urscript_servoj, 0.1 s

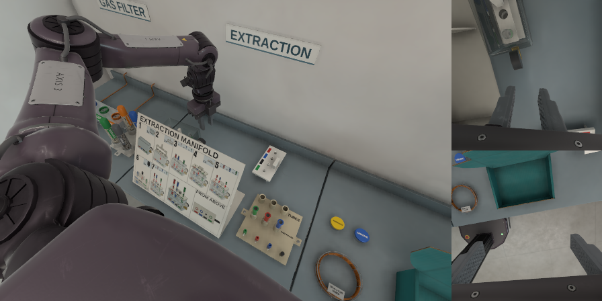R joints 8 143 -11 102 -77 51 99, 351 -485 478, 0 0 -100, 0 -100 0, 110. L joints 106 59 -123 81 -72 10 11, 511 424 192, 1 1 -100, 98 -18 0, 29. Torso joints 882. Base. Head 36 52. Camera 115 45 726, 50 36 -79, 59 -81 0
servoj([0.1480, 2.4886, -0.1930, 1.7861, -1.3484, 0.8858, 1.7245]) # right
rq_move(0) # right
servoj([1.8449, 1.0301, -2.1461, 1.4119, -1.2518, 0.1802, 0.1885]) # left
rq_move(188) # left
set_torso([0.882])
set_base([0.000, 0.000, 0.0000])
set_head([0.6277, 0.9068])

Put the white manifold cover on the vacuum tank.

servoj([0.1517, 2.4887, -0.1946, 1.7879, -1.3493, 0.8858, 1.7238]) # right
servoj([1.8044, 0.9026, -2.1251, 1.4220, -1.2188, 0.1863, 0.0600]) # left
set_base([0.000, 0.000, 0.0001])
set_head([0.6261, 0.9062])
